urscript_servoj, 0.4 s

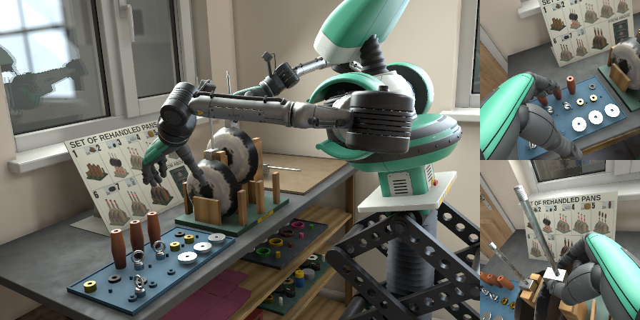R joints 129 38 -102 124 58 -42 127, 469 101 291, 1 77 -64, 100 0 2, 8, tips 17 29 124, 16 60 126, 7 45 62, -10 43 56, -22 41 51. L joints 90 127 -72 111 131 -64 -11, 338 482 232, 0 -42 -91, -100 0 1, 96, tips 15 12 123, 21 -106 124, 4 -106 125, -13 -107 122, -28 -104 102. Torso joints 177. Base. Camera -274 1145 490, 55 -80 -25, -83 -56 -6
servoj([2.2507, 0.6660, -1.7786, 2.1706, 1.0117, -0.7285, 2.2241]) # right
rq_move(234) # right
set_thumb([0.017, 0.029, 0.124]) # right
set_index([0.016, 0.060, 0.126]) # right
set_middle([0.007, 0.045, 0.062]) # right
set_ring([-0.010, 0.043, 0.056]) # right
set_little([-0.022, 0.041, 0.051]) # right
servoj([1.5758, 2.2085, -1.2553, 1.9412, 2.2875, -1.1240, -0.1890]) # left
rq_move(0) # left
set_thumb([0.015, 0.012, 0.123]) # left
set_index([0.021, -0.106, 0.124]) # left
set_middle([0.004, -0.106, 0.125]) # left
set_ring([-0.013, -0.107, 0.122]) # left
set_little([-0.028, -0.104, 0.102]) # left
set_torso([0.177])
set_base([0.000, 0.000, 0.0000])

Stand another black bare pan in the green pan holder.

servoj([2.2310, 0.6129, -1.8157, 2.1601, 0.9986, -0.7882, 2.1827]) # right
rq_move(255) # right
set_thumb([0.021, 0.059, 0.112]) # right
set_index([0.021, 0.029, 0.112]) # right
set_middle([0.006, 0.045, 0.062]) # right
set_ring([-0.010, 0.044, 0.055]) # right
set_little([-0.021, 0.041, 0.051]) # right
servoj([1.5764, 2.2098, -1.2558, 1.9423, 2.2878, -1.1237, -0.1895]) # left
set_base([0.000, 0.000, 0.0001])
